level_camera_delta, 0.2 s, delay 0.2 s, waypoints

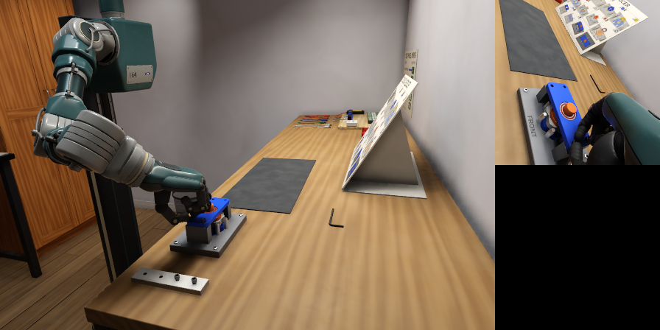R -116 263 525, 16 98 9, 86 -18 47, 0, tips 18 36 107, 19 54 108, 7 44 71, -10 42 63, -22 41 57. Base. Camera 318, -2 30 96, 100 6 0

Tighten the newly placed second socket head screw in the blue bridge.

R500502501501500501503t499497499i502505500m500500500r500500500l500500500 B500500500
